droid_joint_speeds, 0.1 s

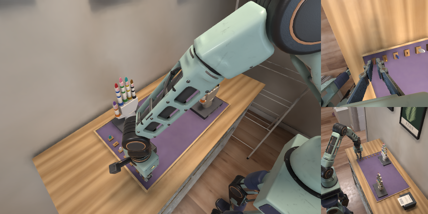R joints -33 42 9 105 -11 34 -42, 406 309 46, 0 0 -100, 100 1 0, 15. Torso joints 441. Base. Camera 219 416 658, 47 -47 -75, -71 -71 0

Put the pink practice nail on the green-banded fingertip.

[-0.01, 0.05, -0.01, -0.01, -0.01, -0.04, 0.01, 0.89, 0.000, 0.000, 0.000, 0.00]
